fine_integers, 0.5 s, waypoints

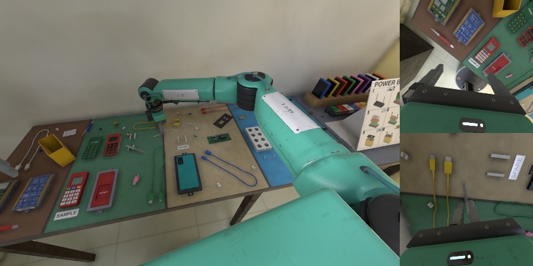R 682 -21 38, 1 -1 -100, -99 -13 -1, 13. L 442 411 212, 0 -1 -100, 39 -92 1, 110. Base. Camera 131 -24 558, 65 -23 -73, -33 -94 0
68150,-2104,3811,23628,-20665,188,1292,44195,41129,21158,30722,6206,22,11000,0,0,0

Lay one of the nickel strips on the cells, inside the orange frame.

68215,-2423,1439,23689,-20700,-93,1321,44143,40998,21309,30727,6202,32,11000,-1,1,3
